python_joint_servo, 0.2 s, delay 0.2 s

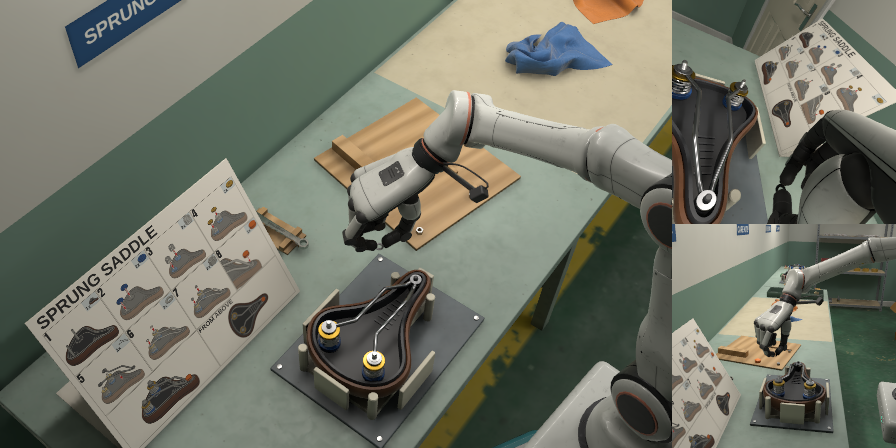R joints 10 7 109 28 68 -112, 577 62 109, 2 6 -100, 50 87 6, 0, tips 24 51 155, 26 80 157, 9 62 95, -14 59 85, -30 57 77. Torso joints 371. Base. Camera 9 748 1256, 44 -45 -77, -72 -70 -1
arm.servo_j([0.168, 0.126, 1.900, 0.481, 1.186, -1.949])
arm.gripper.move(0.000)
arm.move_thumb(0.024, 0.051, 0.155)
arm.move_index(0.026, 0.080, 0.157)
arm.move_middle(0.009, 0.062, 0.095)
arm.move_ring(-0.014, 0.059, 0.085)
arm.move_little(-0.030, 0.057, 0.077)
torso.move(0.371)
base.move(0.000, 0.000, 0.000)

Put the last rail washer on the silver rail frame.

arm.servo_j([0.110, 0.005, 1.898, 0.423, 1.146, -1.680])
arm.move_thumb(0.025, 0.054, 0.153)
arm.move_index(0.026, 0.077, 0.155)
arm.move_middle(0.009, 0.062, 0.096)
